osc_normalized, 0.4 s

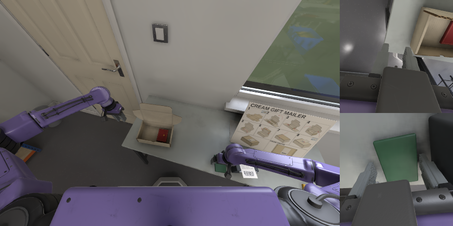R 267 -310 15, 0 0 -100, -15 -99 0, 84. L 493 298 175, -2 -13 -99, -18 -97 13, 29. Base. Head 0 55. Camera 122 0 770, 57 0 -82, 0 -100 0

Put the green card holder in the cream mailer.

[0.000, 0.000, 0.000, 0.000, 0.000, 0.000, -0.27, 0.000, 0.000, 0.000, 0.000, 0.000, 0.000, 0.37, 0.000, 0.000, 0.000, 0.000, 0.000]
